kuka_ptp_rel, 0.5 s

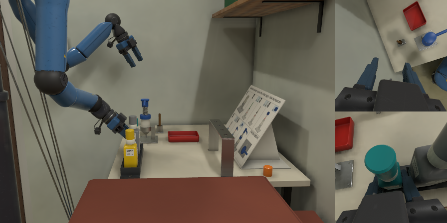R joints -36 -19 91 -49 -68 94, 372 -194 70, 55 -46 -69, -64 -77 0, 44. L joints -20 19 114 0 -103 -58, 568 37 379, 47 -17 -87, -87 -25 -42, 56. Torso joints 829. Base. Camera -353 -1228 466, 65 73 -22, 74 -67 -1

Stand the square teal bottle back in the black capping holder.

R: PTP_REL {A1 0.00, A2 0.76, A3 -2.48, A4 -0.52, A5 1.12, A6 1.40}
R: GRIP(39.7)
L: PTP_REL {A1 -0.01, A2 0.05, A3 -0.10, A4 -0.01, A5 0.03, A6 0.01}
